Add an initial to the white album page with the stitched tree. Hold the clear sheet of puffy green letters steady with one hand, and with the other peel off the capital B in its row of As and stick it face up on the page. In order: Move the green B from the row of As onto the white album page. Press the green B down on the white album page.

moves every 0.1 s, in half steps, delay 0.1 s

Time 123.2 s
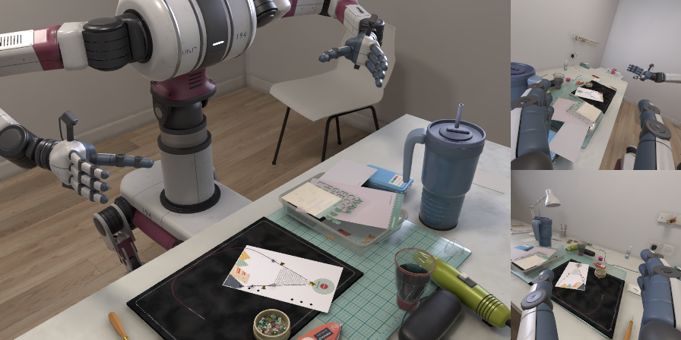C532 R439624449593507465467477408126t500425645i523574647m500574647r477574647e331595522 L561612552463507407408481535126t500576645i523426647m500426647r477426647e561601683

hold
Ri500503499r500503499
Ri500511495r500511495
Ri500517491r500517491
Ri500521487r500521487
Ri500517489r500517489
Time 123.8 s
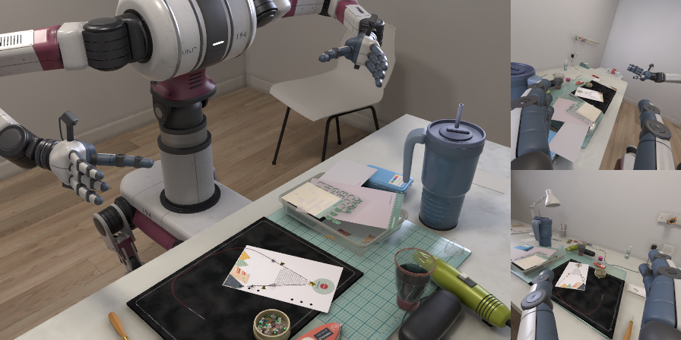C532 R439624449593507465467477408126t500425645i523592637m500574647r477592637e331595522 L561612552463507407408481535126t500576645i523426647m500426647r477426647e561601683

Ri500511492r500511492
Ri500507494r500507494
Ri500504496r500504496
Rt500501500m500499500 Lt500499500i500501500m500501500r500501500
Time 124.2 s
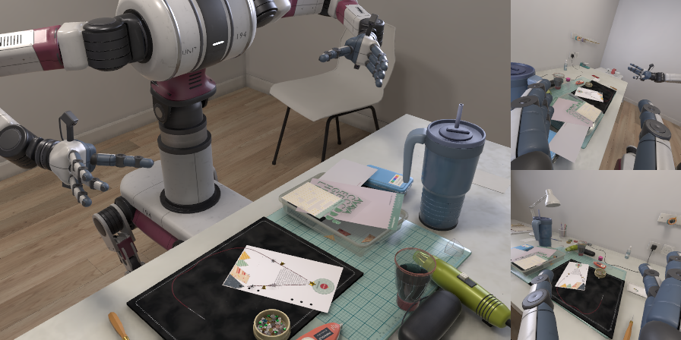C532 R439624449593507465467477408126t500424645i523601630m500574647r477601630e331595522 L561612552463507407408481535126t500576645i523426647m500426647r477426647e561601683

R517500493505502507500t500509500m500491500 L498506492503500495500t500491500i500509500m500509500r500509500
R543498480513508518500t500512500m500488500 L496514478508500489500t500488500i500512500m500512500r500512500
R572500473519510524500t500511500m500489500 L495524463511500483500t500489500i500511500m500511500r500511500
R589504473522512526500t500509499m500490499 L493530458512500482500t500491500i500511500m500511500r500511500
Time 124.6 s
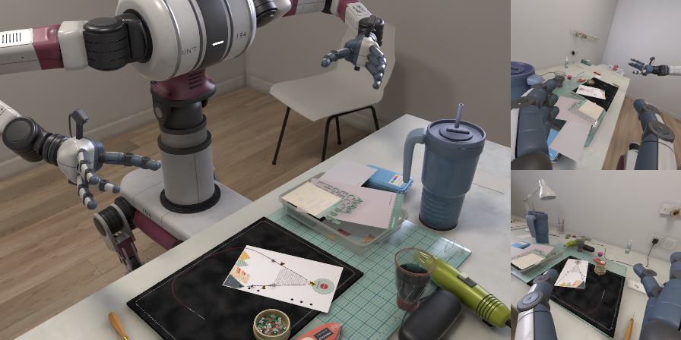C532 R448624446590520462466481408109t500435645i523602629m500562647r477602629e333589511 L560615548464514408407486534110t500565645i523438647m500438647r477438647e565596679

R598508483521512528500t500507499m500489499 L491532454512500482500t500493500i500511500m500511500r500511500
R601510493520512527500t500506500m500489500 L492534452512500482500t500494500i500511500m500511500r500511500
R602516505520512527500t500507500m500488500 L493534453512502482500t500494500i500511500m500511500r500511500
R602518514520512527500t500507500m500487495 L493534455512500482500t500493499i500511500m500511500r500511500
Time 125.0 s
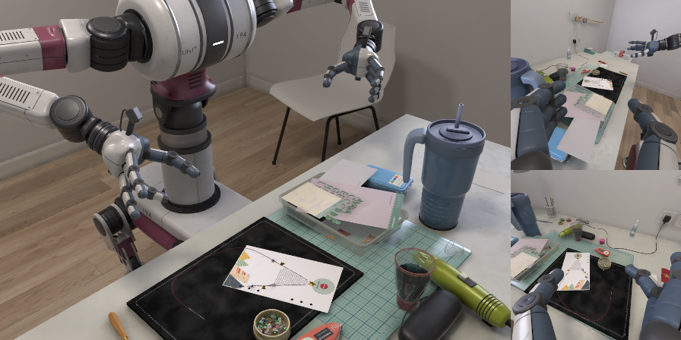C532 R469627444581543460461489409089t500442645i523602629m500549647r477602629e347584485 L559623538466527410406496534090t500558646i523450647m500450647r477450647e574585667

R599520519520512527500t500508500m500488491 L493534455512500482500t500492499i500511500m500511500r500511500
R597522523521512528500t500509500m500487485 L493534455511500483500t500491500i500504500m500504500r500504500
R594524528521512528500t500509498m500489488 L493536455511500483500t500491500i500505500m500505500r500505500
R594526533520512527500t500509495m500490493 L492536457512500482500t500490500
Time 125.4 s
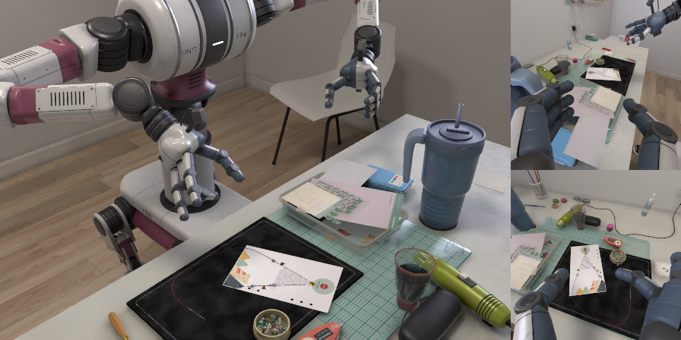C532 R490633449567565463455495411063t500451645i523602629m500532633r477602629e372597463 L557631528470539413406505535073t500549645i523459647m500459647r477459647e581577652

R592528536520512527500t500509492m500490498 L493536458512500482500t500501500i500501500m500501500r500501500
R591532538520512527500t500510489m500487500 L493538458512500482500t500494499i500505499m500505499r500505499
R587534540520510527500t500513488m500488500 L493540458512500482500t500497500i500501500m500501500r500501500
R586536542520510527500t500511491m500494500 L492538459510500481500
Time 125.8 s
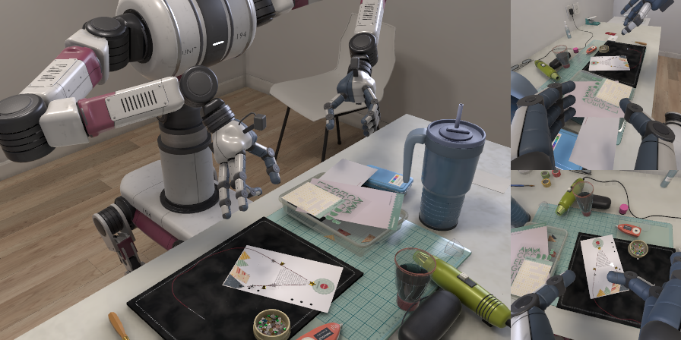C532 R509640457549581469449499414036t500465634i523602629m500519631r477602629e405603453 L556639519476550417408515536063t500544645i523463646m500463646r477463646e584569634

R584538543520512527500t500508495m500496500 L494538460510500481500t500497500i500501500m500501500r500501500
R584542543521512528500t500506498 L496540461512500482500t500488498i500506499m500506499r500506499
R581548544521510528500t500505500e628516524 L493542462512500482500t500497500i500499500m500499500r500499500
R577552542521510525500t500508500e619522532 L493544462512500482500i500498500m500498500r500498500
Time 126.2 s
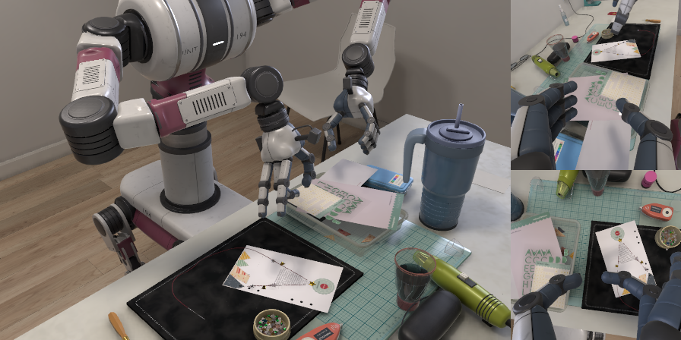C532 R529651468526595482441501419023t500474629i523602629m500515631r477602629e435605455 L554649510484561422411526538055t500537645i523464646m500464646r477464646e583563615

R569556537521510525500e607520537 L494542465512500482500
R557554529519512524500t500506500e594516542 L497536469512500482500
R543550521517510523500t500505500 L497530476511500483500
R532546513516508520500t500504500 L496524482510500485500
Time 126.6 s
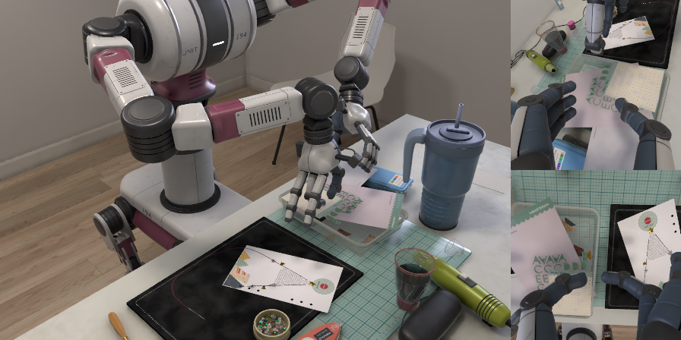C532 R540662474507600495435500424016t500481629i523602629m500515631r477602629e456608464 L554657504492569428415534541059t500539645i523462646m500462646r477462646e578558597

R519534506511506513500t500500499m500498499 L498518487506500489500
Rt500502498i500499501m500494497r500499501
Rt500502500i500501500m500500499r500501500
Rt500503499i500500501m500497498r500500501
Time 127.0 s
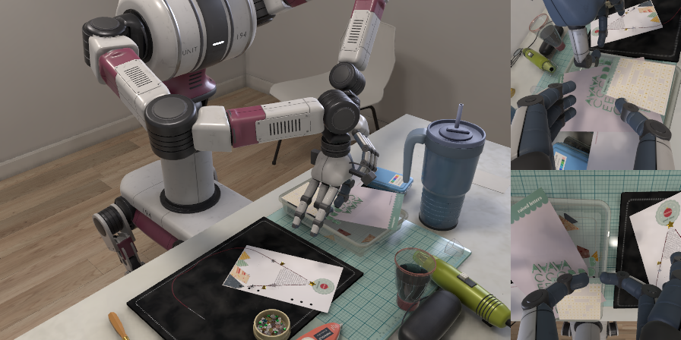C532 R542665475503600498433500426012t500482628i523602629m500512629r477603629e461610467 L553659502495570429416536542059t500539645i523462646m500462646r477462646e575557591

R500502500t500502501m500503501
Ri500499501r500499501
hold
hold
hold
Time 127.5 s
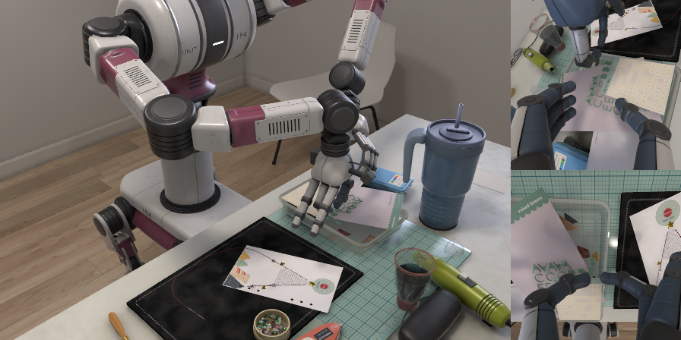C532 R542666475503600498433500426012t500484629i523602629m500514630r477602629e461610467 L553659502495570429416536542059t500539645i523462646m500462646r477462646e575557591

hold
R503512499 L501518503
R507526499500498500500 L502534505
R510530499 L502532505
R508522498 L500520500
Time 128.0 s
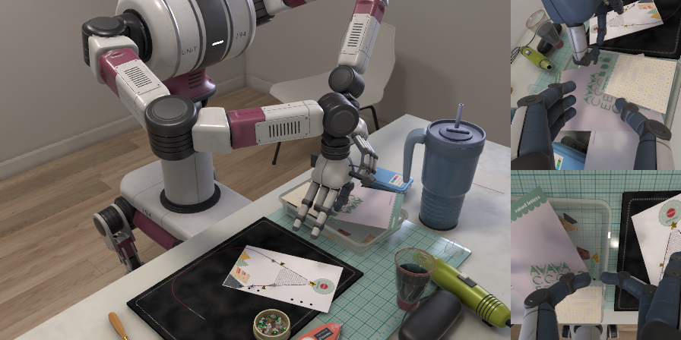C532 R543669475503600498434500425012t500484629i523602629m500514630r477602629e462611468 L554663503495571429416535542059t500539645i523462646m500462646r477462646e577562591

R505516498 L498510499
R503514499 L500506500
R503512499
R500510500
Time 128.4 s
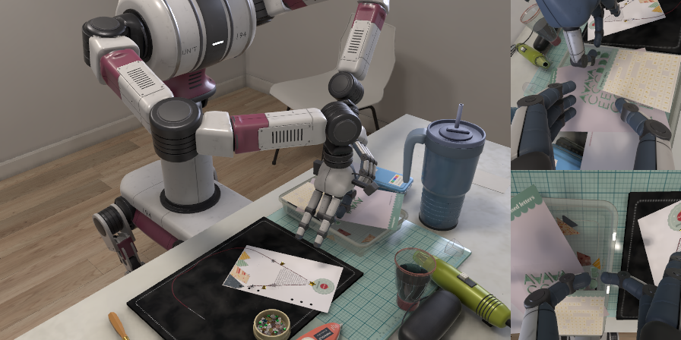C532 R544673474503600498434500425012t500484629i523602629m500514630r477602629e462613469 L554666503495570429416536542059t500539645i523462646m500462646r477462646e577563591

L498500499
hold
hold
hold
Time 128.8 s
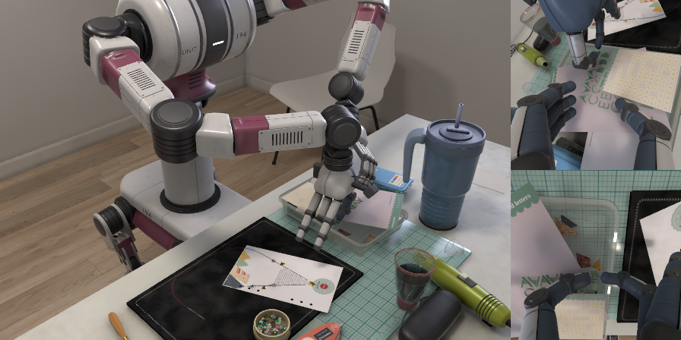C532 R544674474503600498434500425012t500484629i523602629m500514630r477602629e462613469 L554666503495570429416536542059t500539645i523462646m500462646r477462646e577563591

hold
hold
L500502500
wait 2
R502502501t500504500m500496501 Lt500501500
R502504501t500505500
Rt500505500m500495500
Rt500504500m500495500
Rt500499500m500495500
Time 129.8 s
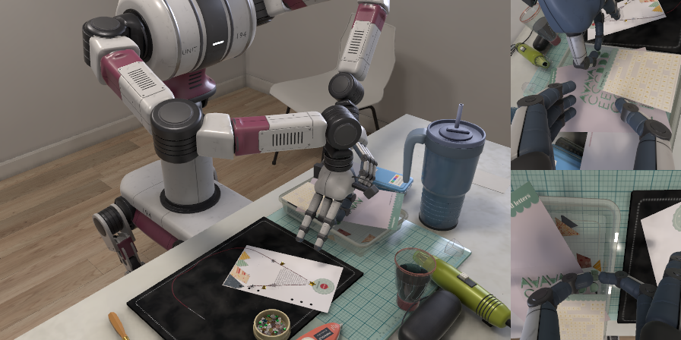C532 R544674475503600498434501425004t500488629i523602629m500510631r477602629e463613469 L554666503495570429416536542059t500539645i523462646m500462646r477462646e577563591

Rt500500499m500498499 Lt500502499
Rt500502498i500498502m500496497r500498502
Rt500503497i500494505m500496496r500494505 Lt500502500
Rt500504498i500493506m500495497r500493506
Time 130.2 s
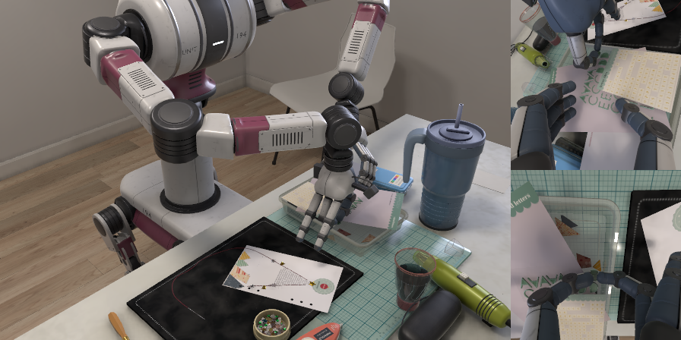C532 R544674475503600498434500425004t500488629i523600631m500509631r477601631e463613469 L554666503495570429416536542060t500540644i523462646m500462646r477462646e577563591

R500494500i500493505r500493505
R498490499i500494505r500494505
R500484500i500495504r500495504
R497480496499498502500i500494504r500494504
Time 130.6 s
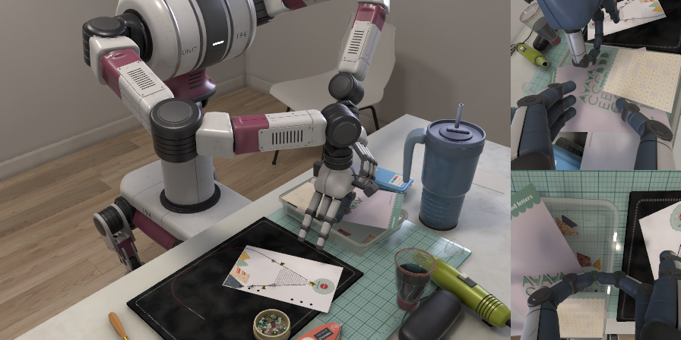C532 R543672475503600498434500425004t500488629i523592638m500509631r477592638e462612469 L554666503495570429416536542060t500540645i523462646m500462646r477462646e577563591

R485474485498492504500i500497502r500497502
R469474469494484506500 L499496502
R451484453494480506500i500499501r500499501e461492475 L499474506
R439498444493480508500e450500471 L501450514
